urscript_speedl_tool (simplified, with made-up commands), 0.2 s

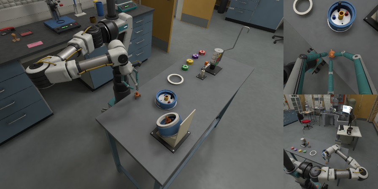R -40 676 735, 29 95 8, -47 21 -86, 27, tips 0 -20 200, 17 10 200, -17 10 200. Base. Camera 767, 0 71 70, 100 0 0

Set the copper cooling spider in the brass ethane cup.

speedl(in_tool([-0.009, 0.031, 0.060, 0.00, 0.00, 0.00]), a=5)
rq_move(216)
set_thumb([0.000, 0.000, 0.000])
set_index([0.000, 0.000, 0.000])
set_middle([0.000, 0.000, 0.000])
set_base([0.000, 0.000, 0.00])
